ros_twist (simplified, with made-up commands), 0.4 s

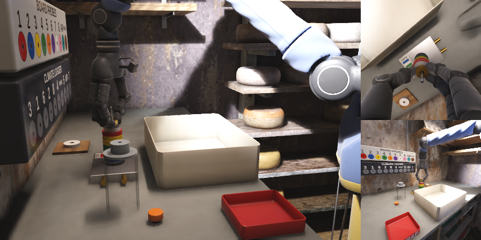R 524 -730 1011, 0 0 -100, 100 6 0, 20, tips 0 -22 177, 15 20 177, -15 21 178. Base. Camera 1162 -108 1222, -82 -52 -24, -53 85 -1

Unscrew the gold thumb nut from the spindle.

twist: {linear: {x: 0.002, y: -0.003, z: 0.002}, angular: {x: 0.00, y: 0.01, z: 1.87}}
gripper: {position: 0.005}
thumb: {thumb_x: 0.000, thumb_y: 0.000, thumb_z: 0.000}
index: {index_x: 0.000, index_y: 0.000, index_z: 0.000}
middle: {middle_x: 0.000, middle_y: 0.000, middle_z: 0.000}
cmd_vel: {linear: {x: 0.000, y: 0.000}, angular: {z: 0.000}}
